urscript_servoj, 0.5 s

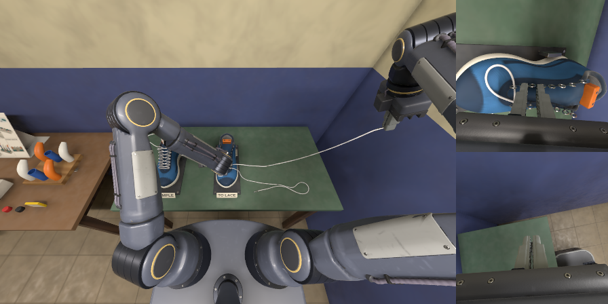R joints -1 2 -9 80 -45 93 -95, 369 -468 492, -5 -43 -90, -99 11 0, 3. L joints -13 52 19 119 -109 46 31, 463 25 135, 54 0 -84, 84 0 54, 13. Torso joints 579. Base. Head 0 54. Camera 46 -1 804, 59 0 -81, 0 -100 0
servoj([-0.0145, 0.0344, -0.1514, 1.3980, -0.7918, 1.6205, -1.6644]) # right
rq_move(249) # right
servoj([-0.2306, 0.9008, 0.3259, 2.0698, -1.9086, 0.7952, 0.5339]) # left
rq_move(225) # left
set_torso([0.579])
set_base([0.000, 0.000, 0.0000])
set_head([0.0000, 0.9420])

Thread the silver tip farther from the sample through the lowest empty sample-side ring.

servoj([0.0613, 0.0801, -0.2183, 1.0840, -0.9606, 1.6498, -1.9492]) # right
rq_move(255) # right
